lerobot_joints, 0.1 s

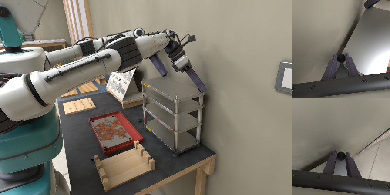R joints 105 -2 -106 39 75 -82 77, 723 -131 318, 49 -36 -79, -58 -81 1, 29. L joints 98 25 -87 42 111 -72 -38, 714 169 321, 34 -46 -82, -80 -60 0, 27. Torso joints 384. Base. Camera 192 -678 582, 39 84 -38, 89 -44 -5
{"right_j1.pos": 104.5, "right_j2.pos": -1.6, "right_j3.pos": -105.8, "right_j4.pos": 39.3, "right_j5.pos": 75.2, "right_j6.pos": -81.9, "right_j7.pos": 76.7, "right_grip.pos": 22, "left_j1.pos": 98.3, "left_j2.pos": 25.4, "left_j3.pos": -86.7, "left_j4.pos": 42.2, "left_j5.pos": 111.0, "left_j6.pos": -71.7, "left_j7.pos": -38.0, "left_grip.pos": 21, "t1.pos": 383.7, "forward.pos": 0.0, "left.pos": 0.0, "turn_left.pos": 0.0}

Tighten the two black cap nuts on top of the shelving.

{"right_j1.pos": 104.7, "right_j2.pos": -1.2, "right_j3.pos": -106.0, "right_j4.pos": 40.4, "right_j5.pos": 74.8, "right_j6.pos": -82.0, "right_j7.pos": 77.4, "right_grip.pos": 30, "left_j1.pos": 98.4, "left_j2.pos": 25.6, "left_j3.pos": -86.7, "left_j4.pos": 42.4, "left_j5.pos": 111.0, "left_j6.pos": -71.8, "left_j7.pos": -37.8, "left_grip.pos": 31, "t1.pos": 384.2, "forward.pos": 0.0, "left.pos": 0.0, "turn_left.pos": 0.0}
